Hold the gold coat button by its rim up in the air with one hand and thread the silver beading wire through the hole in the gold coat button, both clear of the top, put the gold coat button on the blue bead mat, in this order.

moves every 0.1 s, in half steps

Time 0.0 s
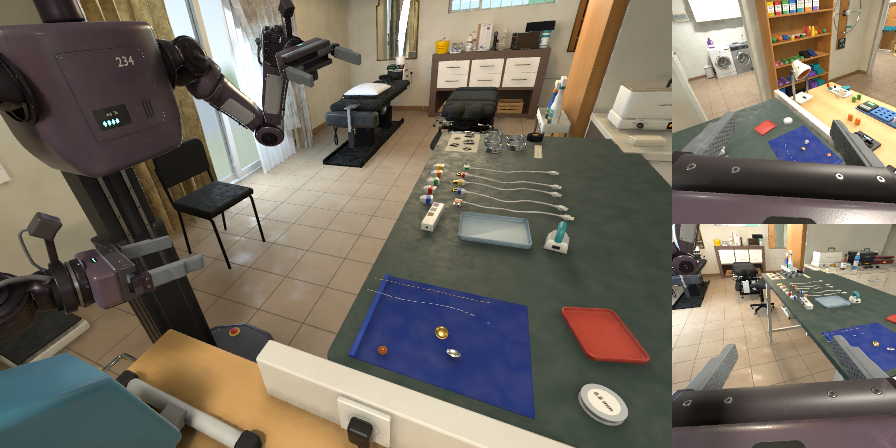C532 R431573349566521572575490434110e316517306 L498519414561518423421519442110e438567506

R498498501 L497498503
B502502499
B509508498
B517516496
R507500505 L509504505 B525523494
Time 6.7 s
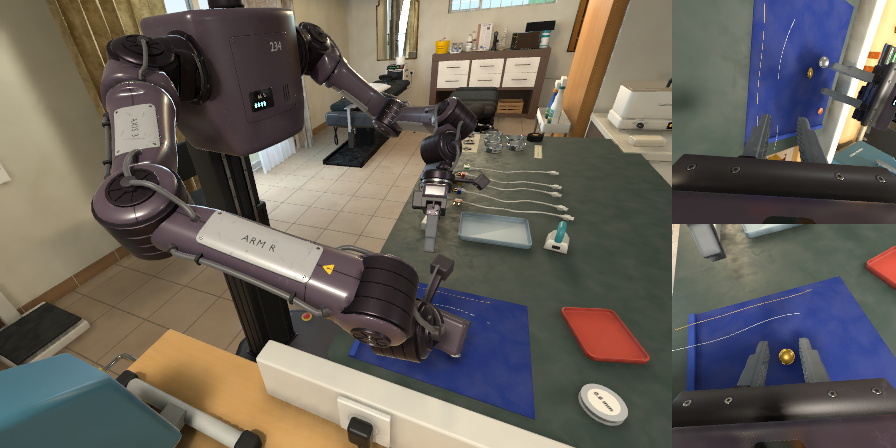C532 R538615342546564561580500440035e440544328 L539603375480579442474439426029e535562486

R505534509e526498510
R502532506e523500509
R498528504e522504511
R497520503e518502509
R498514504e516500507
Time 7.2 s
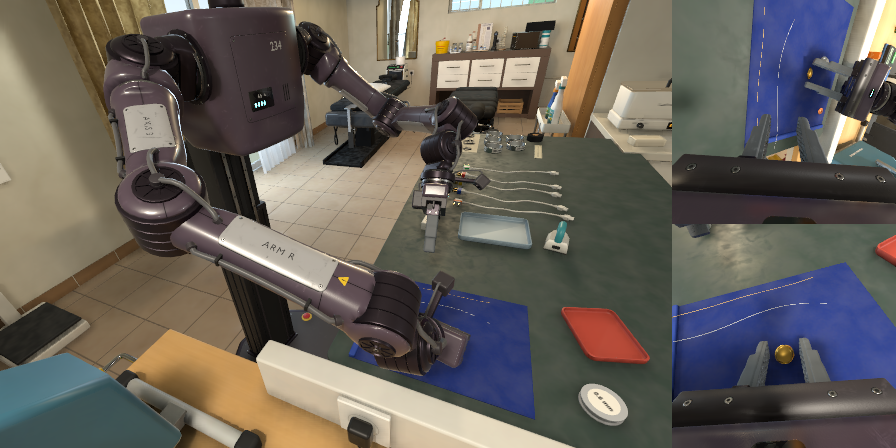C532 R539624343546564561580500439035e443544330 L539603375480579442474439426029e535561486

R498506501e514500504
hold
hold
hold
R497504503500500500485
hold
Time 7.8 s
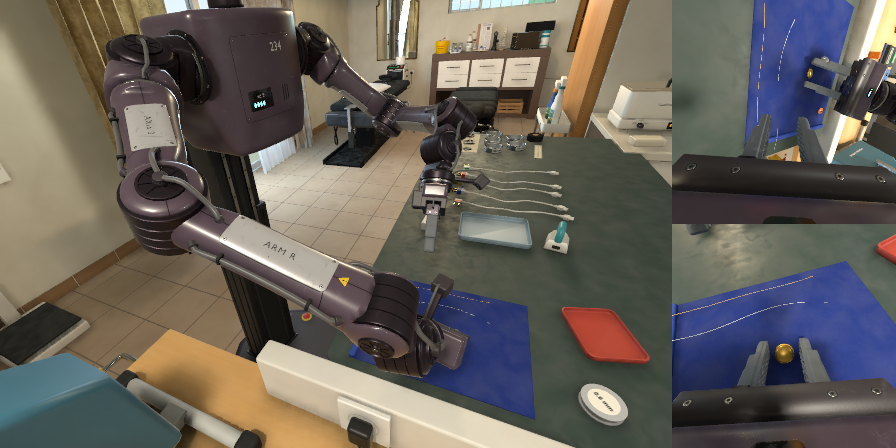C532 R539624343547564561580500439034e444544330 L539603375480579442474439426029e535562486

hold
hold
hold
hold
R498502504 L498500501
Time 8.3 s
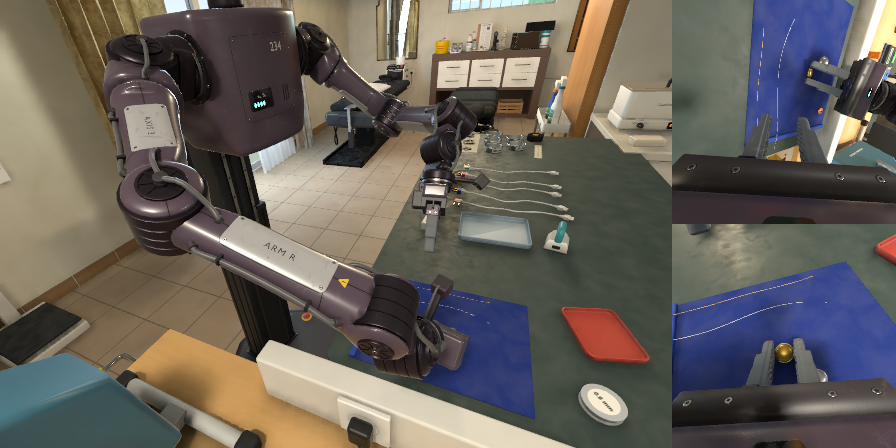C532 R539624343547563561580500439022e444544330 L539603375480579442474439426029e535562486

R498490504498500501496 L492502496509500498500
R498474501500502503500e497482490 L481506490516500495500
R499454498507506502500e487478484 L472508484522500492500e520472445
R496446498511510501500e484486487 L466512484526500491500e524458434
R496444498514512501500 L469514484530500489500e519454422
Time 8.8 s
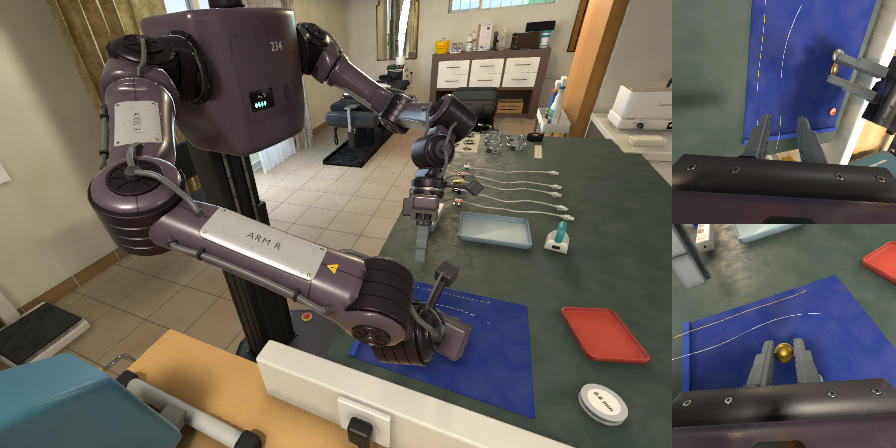C532 R539615342549561562576504435022e439541326 L533606371485589458471455416029e538556476

R497444497517512502500 L469518484531500490500e510454414
R498448494517512502500 L473522486531500490500e501454412
R499448493515512503500 L476524489530500489500e492454411
R501450492515512503500 L477526491530500489500e484454410
R501450492514510501500 L478528492530500489500e472456409
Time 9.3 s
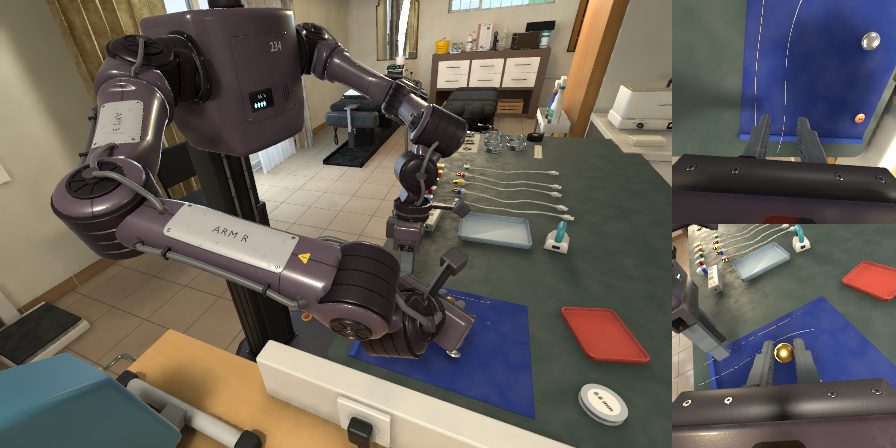C532 R539601339555553564568517428022e433539324 L526613367495599485467484407029e537544453

R500454490514510501500 L481530492528500490500e461460411
R501458489514510501500 L484528493525500493500e456460417
R499476493508508501500 L493516498515500493500e470470447
R498490501 Le486490480
L499498506500500500500
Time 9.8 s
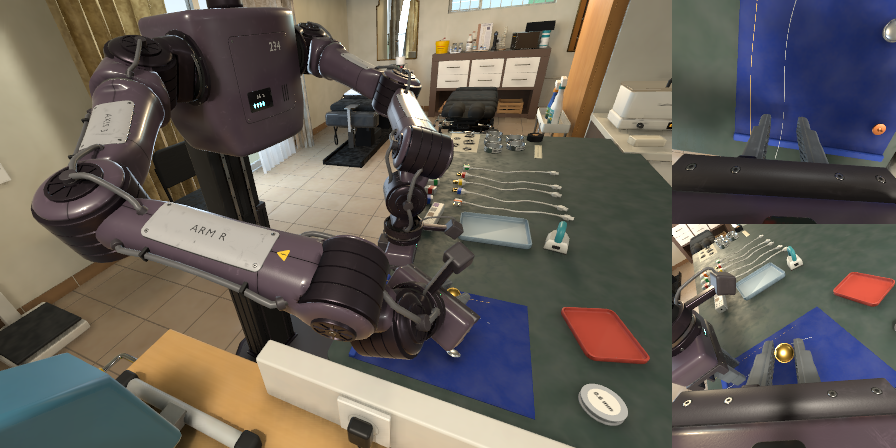C532 R539594337559548565563523426022e430539323 L523618365501600500467501406029e530536437

hold
hold
hold
hold
L495498504
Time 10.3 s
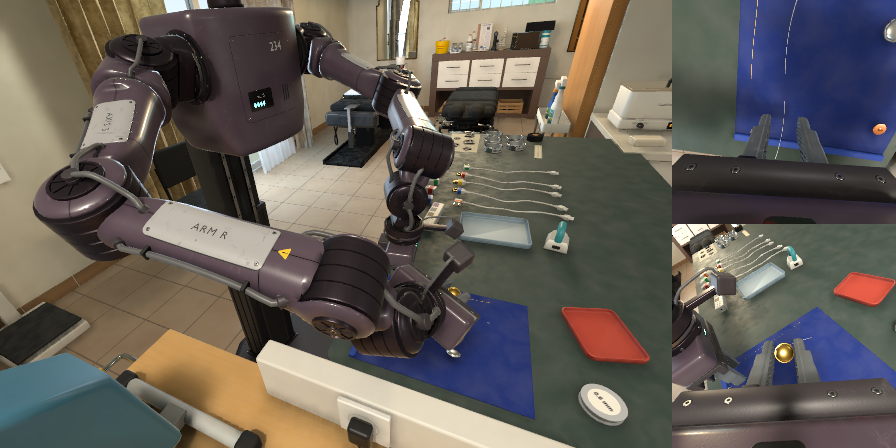C532 R539594337559548565563523426022e430539323 L523618365500600500467500406029e529537437

R498498504
hold
hold
hold
L500512503500498500483e495496494
L500524503498496501500e495496491
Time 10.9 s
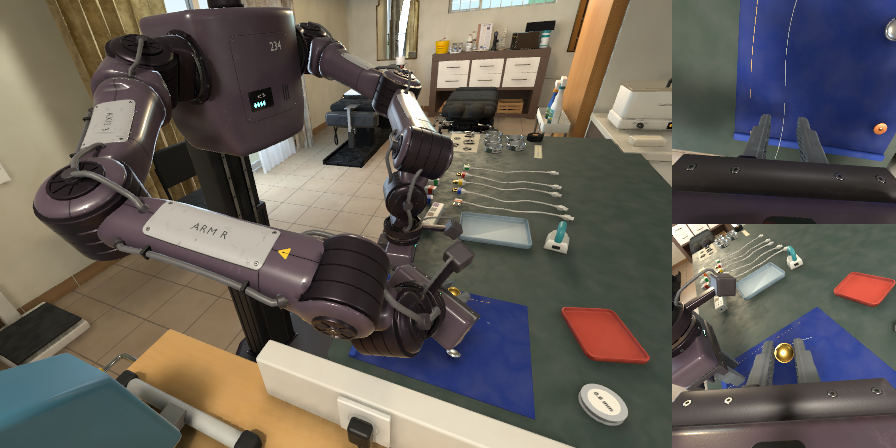C532 R539594337559548565563523426022e430539323 L523620366500600500467500405029e529536437

L500528503e494498492
L498526504e492500491
L498520504e491500489
L500512503e492498491
L498506504
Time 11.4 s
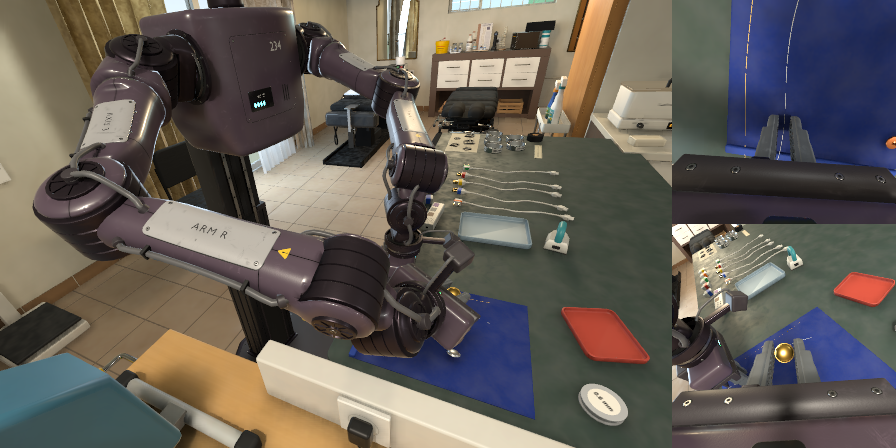C532 R539594337559548565563523426022e430539323 L523626365500600500469500405012e529536436

hold
hold
L498504504500500500487
hold
hold
hold
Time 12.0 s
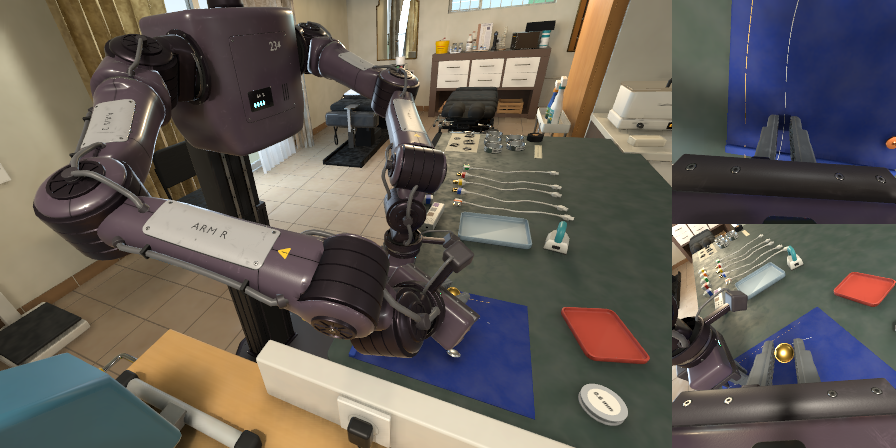C532 R539594337559548565563523426022e430539323 L523626365500600500469500405012e529536436

hold
hold
L500500503
L501486502e500486490
L503468500498500501500e510472500
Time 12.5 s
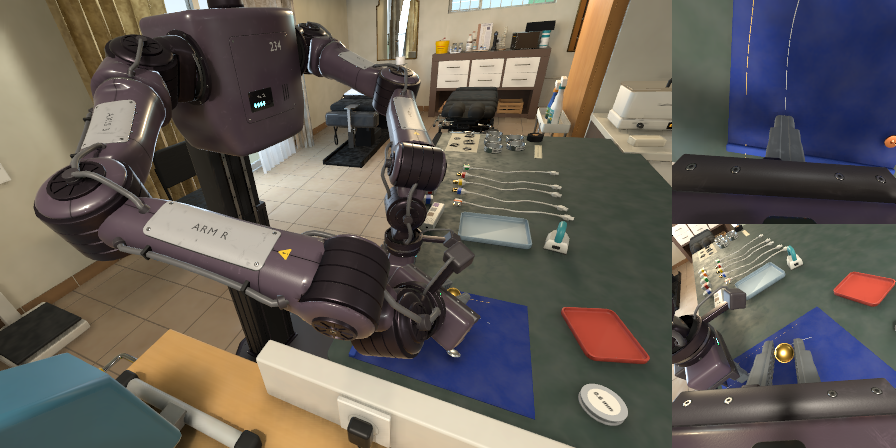C532 R539594337559548565563523426022e430539323 L523624365500600500469500405000e529535436

L504452499487500506500e533476525
L508446501476498512500
L511448501470498514500
R496498508 L513450497467498514500
R485494520504502502500 L512454493467498514500
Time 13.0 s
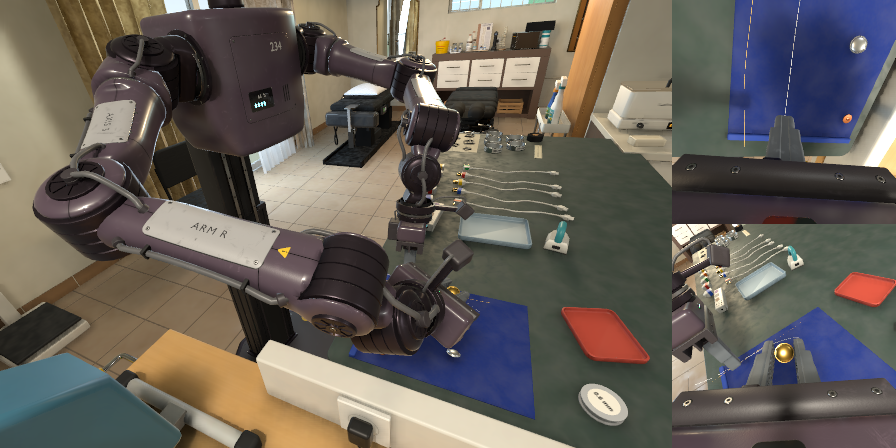C532 R539594338559548565563523426022e429539323 L526611364489596476472474408000e542532451

R471490534508506501500 L512456490469498515500
R458486547511508501500 L514460489469498515500e516524561
R453482556515510503500 L517460489467498514500
R456480557515510503500 L520464489466498515500
R460484556517510502500 L524464488466498515500
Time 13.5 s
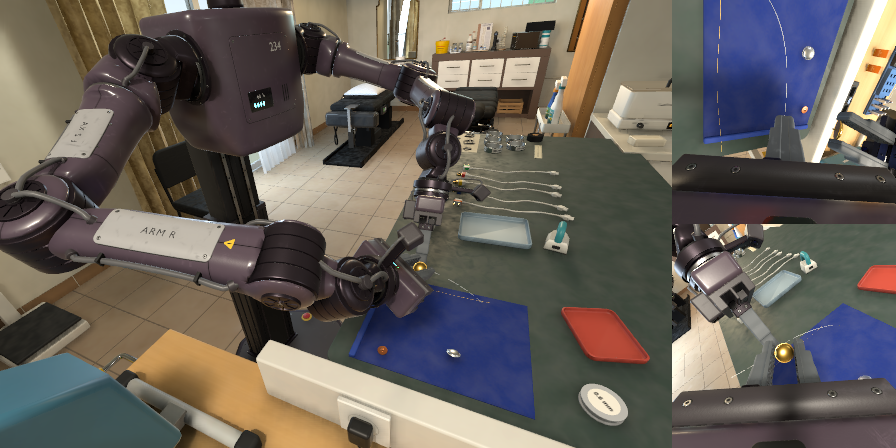C532 R528590351564542565556534424022e412543324 L531600360477582448479443420000e547537469

R465486549517510502500 L527468486467496514500
R467488542517510502500 L526470481469496515500
R472488536515510503500 L525472480469498515500
R477490532515510503500 L528474480467498514500
R481492528517510502500 L532476482472498510500
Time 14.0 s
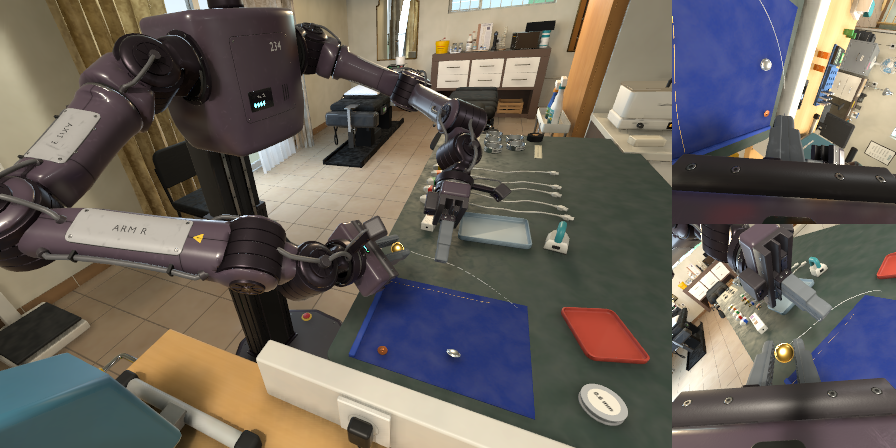C532 R520587361569533564547547425022e399543326 L539593354469560426490421440000e546543479

R485492525518512503500 L532480482478498508500
R491494520522514505500 L518486488
R496496511524516504500 L503494497497500503500
R498496507517512502500
hold
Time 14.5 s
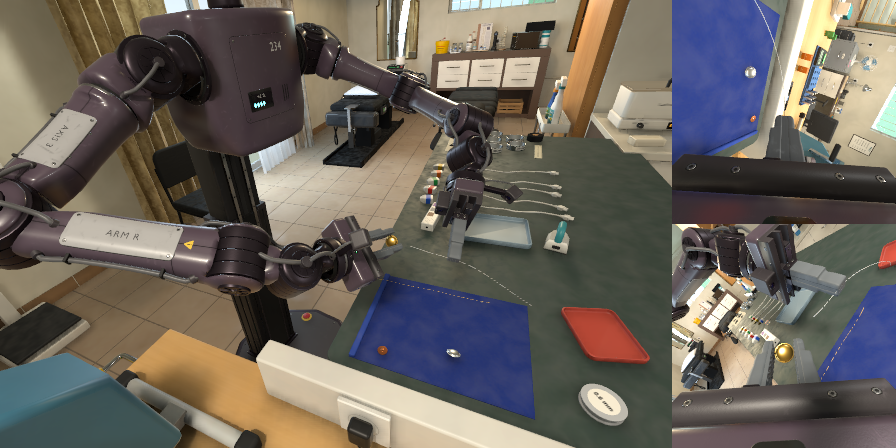C532 R519586364575524561537561430022e392544328 L542590352468553422493416446000e546544479

hold
hold
hold
R500500503
R501500504 L501500504
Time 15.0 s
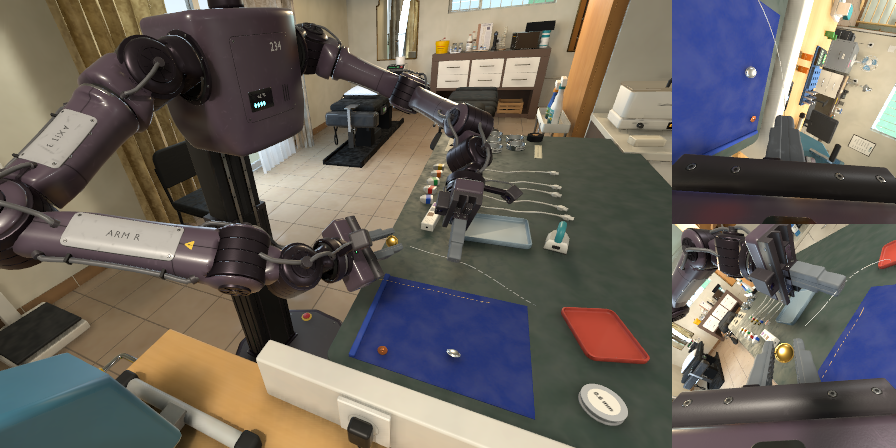C532 R519586364575524561537561430022e392544328 L542590352468553422493416446000e546544479

hold
hold
hold
hold
hold
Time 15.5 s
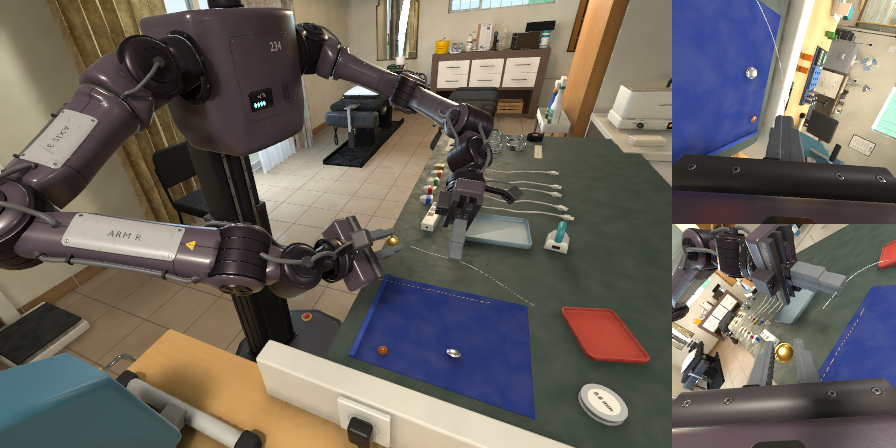C532 R519586364575524561537561430022e393545328 L542590352468553422493416446000e546544479

hold
hold
L496498508494510489500
L494498515488518482500
L489494512485522479500
L481488508488522479500
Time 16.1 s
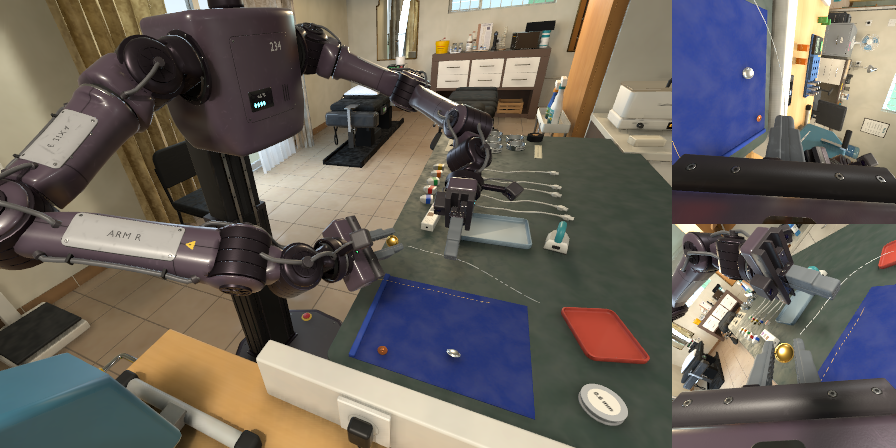C532 R519586364575524561537561430022e393545329 L541590353464551422475414455000e546543481

L478488508491514486500
L478492508495506494500
L481494508
L485496507
L492498506
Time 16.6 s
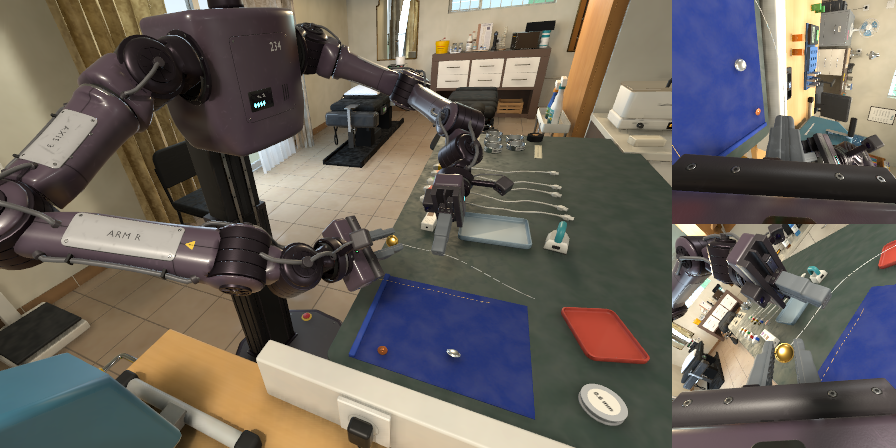C532 R519586364575524561537561430022e393545329 L536588355463551422469414459000e546543483

R500498503 L498498504
hold
hold
hold
hold
